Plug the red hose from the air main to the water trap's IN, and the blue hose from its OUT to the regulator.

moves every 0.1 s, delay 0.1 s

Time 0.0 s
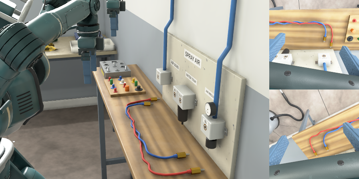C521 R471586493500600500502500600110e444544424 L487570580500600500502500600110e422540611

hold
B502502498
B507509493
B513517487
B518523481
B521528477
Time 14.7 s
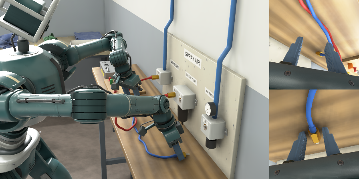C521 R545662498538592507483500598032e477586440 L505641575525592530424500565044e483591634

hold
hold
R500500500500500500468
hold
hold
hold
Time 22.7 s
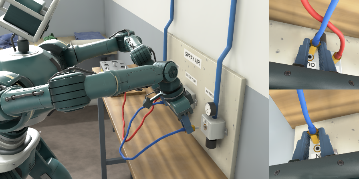C521 R548627482538592509477500597019e467573430 L536627533544589511477499597019e497583600

hold
hold
hold
hold
hold
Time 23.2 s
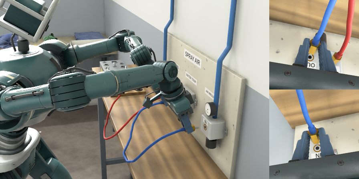C521 R548627482538592509477500597019e468573430 L536627533544589511477499597019e497583601

R506500500 L505500502
R512501500 L510500503500499500500
R512501501 L511500503
R509500501 L509500502
R508499501 L508500501
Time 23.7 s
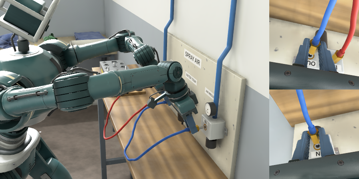C521 R552627482538592509477500597019e470574432 L539627534544589511476499597019e498583601

R509500502 L509500502
R512500503 L512500503
R515500504 L515500504
R518501504 L518500504
R518501504 L518500504e499497501
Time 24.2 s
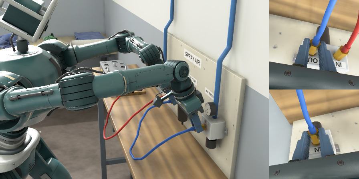C521 R556627483536593509477500597019e473575437 L544627535543589511477499597019e498584600

R517501503 L518500504
R513501502 L513500503
R506501501 L507500502
R499501500 L500500500
R496500499 L497500500
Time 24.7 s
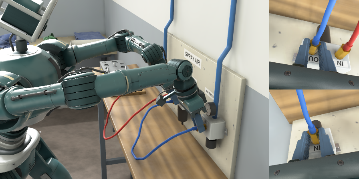C521 R557627483536593508477500597019e474576439 L545627535543590511477499597019e498583600

R496500499 L496500500
R498500500 L498500500
R500500500 L500500501
hold
R500500500
